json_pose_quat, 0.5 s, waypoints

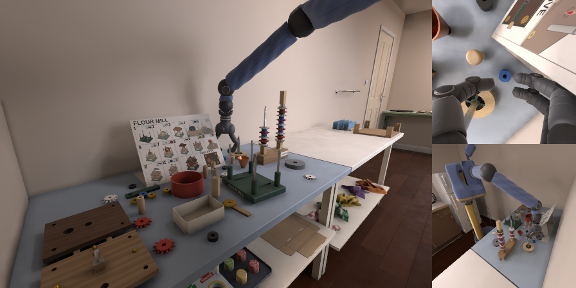R 347 -1035 47, 4 0 -100, 87 -50 3, 34, tips 0 -29 158, 15 27 160, -15 28 160. Base. Camera 608 9 376, -19 -95 -25, -98 20 -1
{"arm": {"position": [0.347, -1.035, 0.047], "rotation": [0.008, 0.865, 0.502, 0.016], "gripper": 0.034, "thumb": [0.000, -0.029, 0.158], "index": [0.015, 0.027, 0.160], "middle": [-0.015, 0.028, 0.160]}, "base": [0.000, 0.000, 0.000]}

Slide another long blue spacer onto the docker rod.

{"arm": {"position": [0.348, -1.036, 0.014], "gripper": 0.029, "thumb": [0.000, -0.027, 0.158], "index": [0.015, 0.025, 0.160], "middle": [-0.015, 0.025, 0.160]}}
